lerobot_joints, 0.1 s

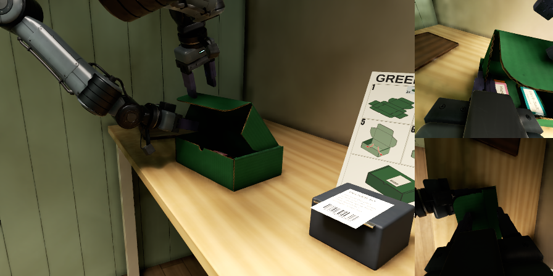R joints 9 19 -46 105 -42 -65 -8, 377 13 222, 32 30 -90, 92 15 37, 58. L joints -16 -9 -34 62 46 20 13, 374 69 106, 94 15 -31, 15 -99 0, 6. Torso joints 670. Base. Camera -12 -736 322, 46 85 -28, 88 -48 0
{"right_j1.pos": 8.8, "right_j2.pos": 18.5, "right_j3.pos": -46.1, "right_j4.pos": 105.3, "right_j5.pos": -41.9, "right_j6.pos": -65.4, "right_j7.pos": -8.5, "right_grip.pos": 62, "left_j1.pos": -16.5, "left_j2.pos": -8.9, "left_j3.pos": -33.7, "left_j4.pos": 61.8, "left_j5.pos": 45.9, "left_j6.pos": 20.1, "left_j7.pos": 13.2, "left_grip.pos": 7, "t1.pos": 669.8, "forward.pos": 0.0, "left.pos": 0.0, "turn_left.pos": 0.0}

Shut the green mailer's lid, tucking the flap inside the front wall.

{"right_j1.pos": 8.8, "right_j2.pos": 18.9, "right_j3.pos": -46.3, "right_j4.pos": 105.3, "right_j5.pos": -41.4, "right_j6.pos": -65.1, "right_j7.pos": -8.6, "right_grip.pos": 62, "left_j1.pos": -16.4, "left_j2.pos": -9.0, "left_j3.pos": -33.7, "left_j4.pos": 61.8, "left_j5.pos": 45.9, "left_j6.pos": 20.0, "left_j7.pos": 13.2, "left_grip.pos": 21, "t1.pos": 669.7, "forward.pos": 0.0, "left.pos": 0.0, "turn_left.pos": 0.0}
